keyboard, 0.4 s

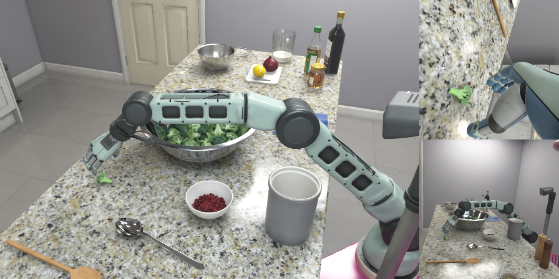R -314 653 833, -34 84 43, -65 12 -75, 65, tips 13 1 104, 18 78 105, 3 78 105, -10 80 102, -23 80 90. Camera 732, 0 57 82, 100 1 0

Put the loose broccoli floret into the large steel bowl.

> a4 f8 i1 q1
